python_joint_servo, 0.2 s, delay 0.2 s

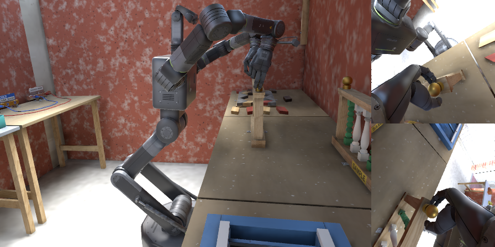R joints 139 27 -123 91 135 -103 145, 413 -154 1089, -20 43 -88, -25 -89 -38, 46, tips 15 17 124, 24 77 125, 6 78 126, -10 40 65, -22 40 58. L joints 124 59 -97 102 130 -97 -118, 408 249 1087, 44 -16 -88, 86 34 37, 46, tips 15 -16 125, 23 -77 126, 6 -77 125, -10 -41 64, -22 -40 58. Torso joints 253. Base. Camera 368 -1399 1267, -22 94 -27, 98 21 -6
right.servo_j([2.421, 0.479, -2.154, 1.581, 2.355, -1.799, 2.538])
right.gripper.move(0.046)
right.move_thumb(0.015, 0.017, 0.124)
right.move_index(0.024, 0.077, 0.125)
right.move_middle(0.006, 0.078, 0.126)
right.move_ring(-0.010, 0.040, 0.065)
right.move_little(-0.022, 0.040, 0.058)
left.servo_j([2.165, 1.027, -1.695, 1.787, 2.266, -1.690, -2.066])
left.gripper.move(0.046)
left.move_thumb(0.015, -0.016, 0.125)
left.move_index(0.023, -0.077, 0.126)
left.move_middle(0.006, -0.077, 0.125)
left.move_ring(-0.010, -0.041, 0.064)
left.move_little(-0.022, -0.040, 0.058)
torso.move(0.253)
base.move(0.000, 0.000, 0.000)

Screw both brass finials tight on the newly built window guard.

right.servo_j([2.393, 0.458, -2.075, 1.616, 2.157, -1.815, 2.056])
right.move_middle(0.006, 0.078, 0.125)
right.move_little(-0.021, 0.040, 0.059)
left.servo_j([2.238, 1.071, -1.748, 1.887, 2.190, -1.514, -1.563])
left.gripper.move(0.047)
left.move_ring(-0.010, -0.040, 0.066)
left.move_little(-0.021, -0.039, 0.060)
